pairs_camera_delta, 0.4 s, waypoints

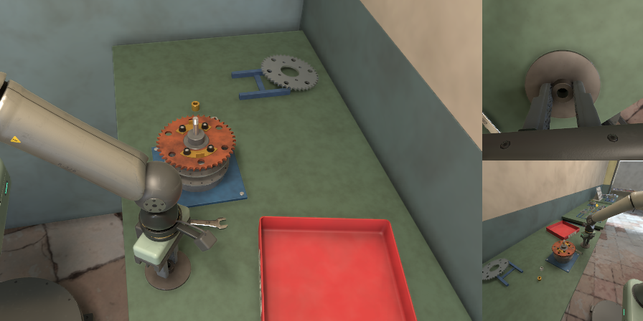R -137 192 853, -4 69 73, -40 65 -64, 23. Camera 777, 4 -69 -73

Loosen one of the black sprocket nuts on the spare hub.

position x=+0 y=+0 z=+0 grip=+15
